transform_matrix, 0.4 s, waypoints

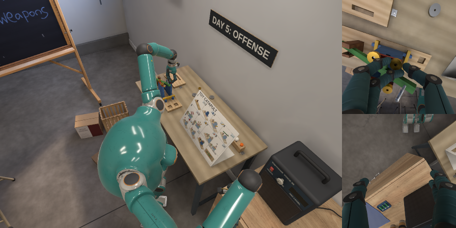R 453 -240 339, 0 1 -100, 0 100 1, 126, tips 0 -75 146, 12 74 147, -12 74 147. L 81 704 178, -3 2 -100, 77 -64 -3, 9, tips 0 16 145, 12 -24 148, -12 4 139. Base. Camera 242 -544 1204, -9 66 -75, 99 12 -1
right matrix: -1.000 -0.001 -0.003 0.453 -0.001 1.000 0.005 -0.240 0.003 0.005 -1.000 0.339; gripper: 0.126; thumb: 0.000 -0.075 0.146; index: 0.012 0.074 0.147; middle: -0.012 0.074 0.147
left matrix: 0.639 0.769 -0.031 0.081 0.769 -0.639 0.015 0.704 -0.008 -0.033 -0.999 0.178; gripper: 0.009; thumb: 0.000 0.016 0.145; index: 0.012 -0.024 0.148; middle: -0.012 0.004 0.139
base: 0.000 0.000 0.000

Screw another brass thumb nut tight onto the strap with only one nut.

right matrix: -1.000 0.001 -0.001 0.453 0.001 1.000 0.001 -0.239 0.001 0.001 -1.000 0.338
left matrix: 0.672 0.740 -0.030 0.080 0.741 -0.672 0.026 0.707 -0.001 -0.040 -0.999 0.177; gripper: 0.000; thumb: 0.000 -0.011 0.130; index: 0.012 0.003 0.136; middle: -0.012 0.012 0.136
